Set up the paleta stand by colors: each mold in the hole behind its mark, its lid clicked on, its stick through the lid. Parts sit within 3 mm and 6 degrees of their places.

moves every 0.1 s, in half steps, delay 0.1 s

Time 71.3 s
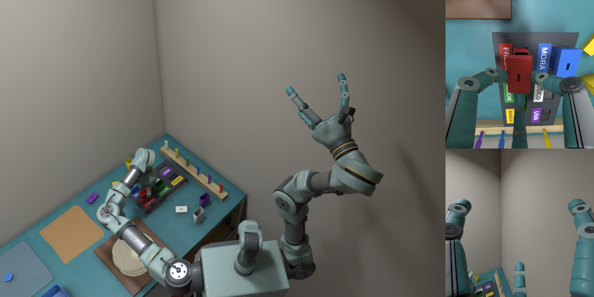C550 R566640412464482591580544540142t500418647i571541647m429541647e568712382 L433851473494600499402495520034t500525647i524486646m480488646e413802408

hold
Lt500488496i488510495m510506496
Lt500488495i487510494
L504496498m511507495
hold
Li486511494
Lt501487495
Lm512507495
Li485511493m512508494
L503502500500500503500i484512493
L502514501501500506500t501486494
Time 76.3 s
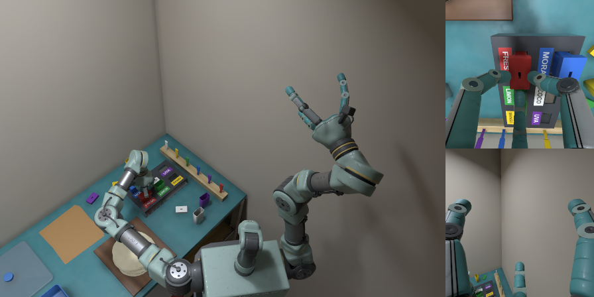C550 R566640412464482591580544540142t500418647i571541647m429541647e568712382 L431854472501600499402501520027t500520647i519489647m481489647e412804406

L499504494t500494499i495503499m504503500
L501512498t500494499i494503499m505502500
L502518497m505502500
L502520497t500496500i496502500m505502500
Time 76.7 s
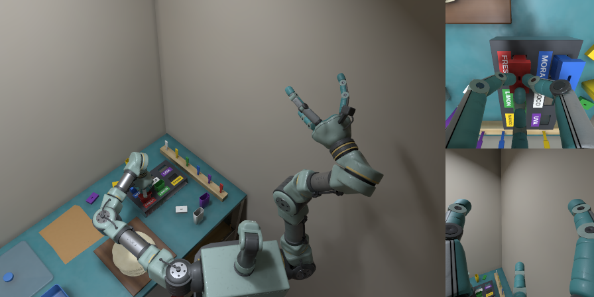C550 R566640412464482591580544540142t500418647i571541647m429541647e568712382 L430855471500600500402500520011t500511646i512493647m486492647e411805404

L502524497t500496500i496502500m504503500
L501528496t500496500i496502500m504502500
L498532496t500496500i496502500m505503500
L500534497t500496500i496502500
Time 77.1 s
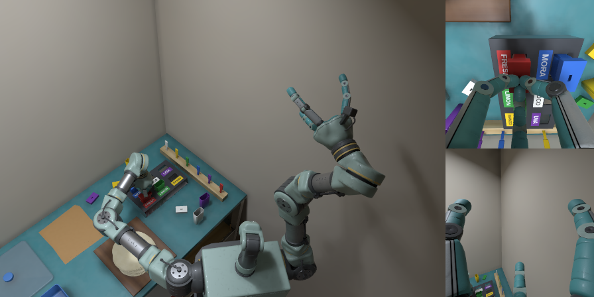C550 R567640411464482591580544541142t500418647i571541647m429541647e568712383 L430855472500600502402500520002t500507646i507495646m491494646e411806404

L501534496m504503500
Li496503500m504503500
Lt500499499i499502499m502502499
Lt500493496i492505495m508505495
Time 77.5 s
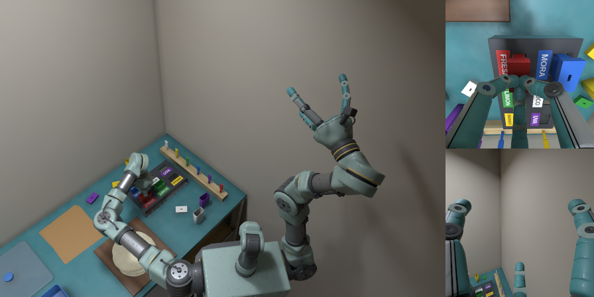C550 R567640411464482591580544541142t500418647i571541647m429541647e568712383 L430855472500600502402500520000t500507647i507496647m492495647e411806404

Lt500487494i486508491m514508491
Lt500485493i483510489m517510489
hold
hold
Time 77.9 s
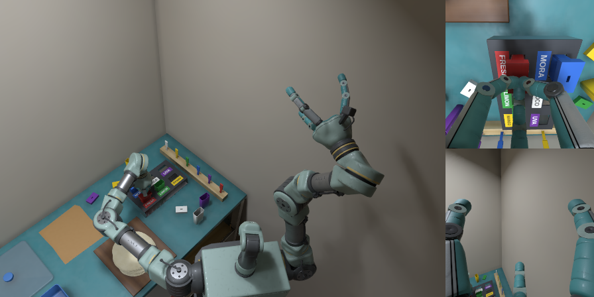C550 R567640411464482591580544540142t500418647i571541647m429541647e568712383 L430855472500600502402499520000t500505646i505495646m494495646e411806404

L505520494t500489494i486510491m514509491
L505504494t500496497i494505495m507505495
L506480492t500504500i502500500m498500500
L507454488t500507501i505498501m496498501
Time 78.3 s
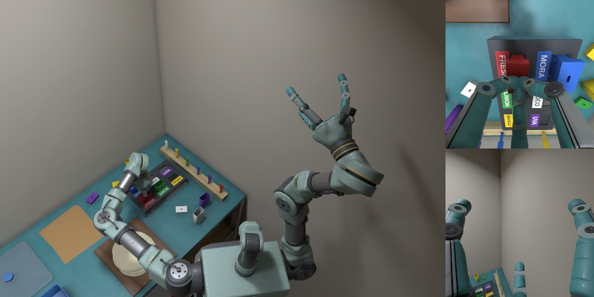C550 R566640412464482591580544540142t500418647i571541647m429541647e568712383 L430855472500600501402500520000t500507646i507496646m493496646e411806404

L510426470t500514501i511494501m489494501
L515408448t500520501i517490501m483490501
L523418417t500519500i518490500m482490500
L529438394
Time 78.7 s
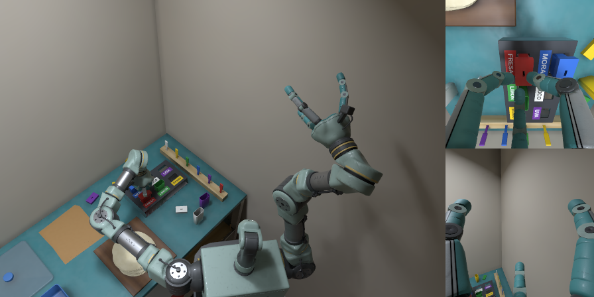C550 R566640411464482591580544540142t500418647i571541647m429541647e568712382 L432844466500600500402500520035t500527647i521487647m478487647e408799401

L530464382
L530482382t500502500e461508432
L528496395e472516438
L524506410
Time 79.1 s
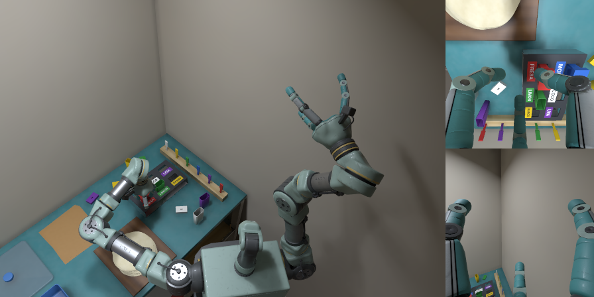C550 R566640411464482591580544540142t500418647i571541647m429541647e568712382 L436840448500600501402500520049t500532647i528484646m472484646e402799389

L520512435
L513514457
L508510476
hold
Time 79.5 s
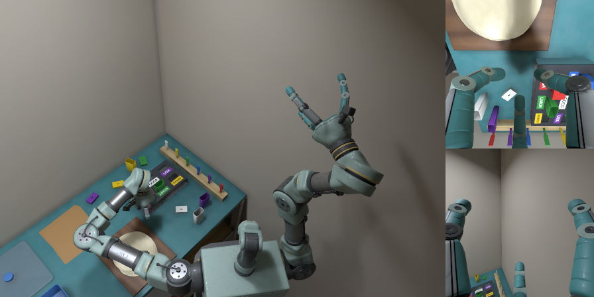C550 R566640411464482591580544540142t500418647i571541647m429541647e568712383 L438842439500600500402500520049t500532647i528484646m472484646e399801384

hold
hold
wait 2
B500500497
L503498500 B498502489
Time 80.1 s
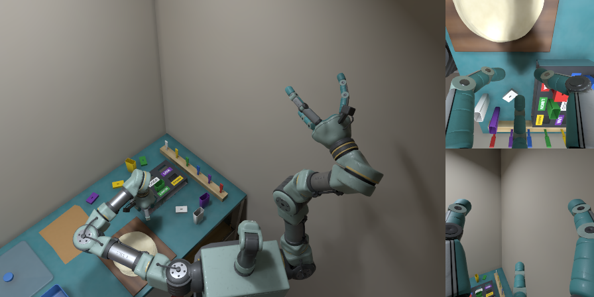C550 R566640412464482591580544540142t500418647i571541647m429541647e568712382 L438842439500600500402500520049t500532647i528484646m472484646e399802384

L503498500 B497504476
B495507463
B494508451
B492510440
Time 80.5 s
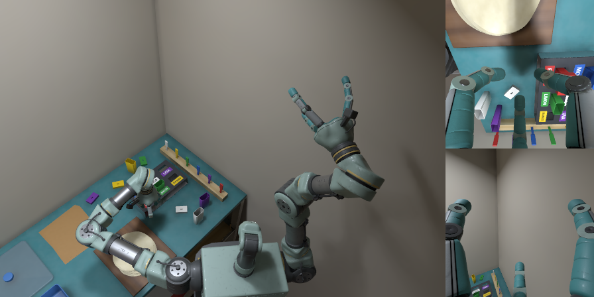C550 R569640409469482593582544536142t500418647i571541647m429541647e569712379 L443842444500600500403500526049t500532647i528484646m472484646e400802391

B491512431
B490514424
B489514420
B489514418
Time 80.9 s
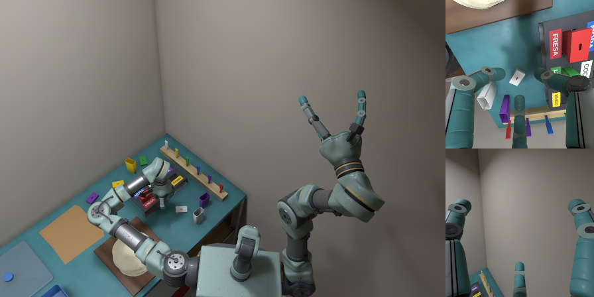C550 R575640398487482597588544520142t500418647i571541647m429541647e569712370 L457842456500600500410500543049t500532647i528484646m472484646e406802412

B489514418
B490514419
B491513423
B491512430
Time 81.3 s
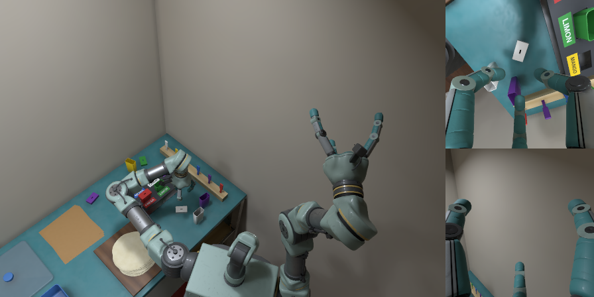C550 R580640382512482598590544497142t500418647i571541647m429541647e568712355 L482842468500600500424500565049t500532647i528484646m472484646e423802441

B492511439
B493509449
B495507460
B496504473
